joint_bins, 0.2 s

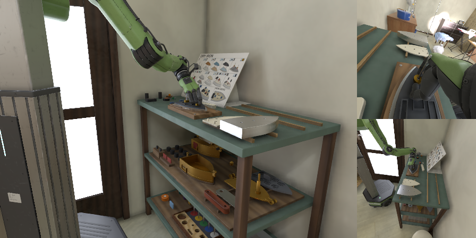R joints 5 34 78 -112 151, 325 -518 837, 7 -29 -95, -92 -39 5, 16, tips 16 24 107, 18 68 107, 6 44 71, -10 40 63. Torso joints 800. Base. Camera -694 -645 1050, 94 20 -26, 21 -98 -1

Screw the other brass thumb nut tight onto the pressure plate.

97 138 162 159 95 43 129 129 128 128 128 129 128 128 129 128 128 129 128 128 128 128
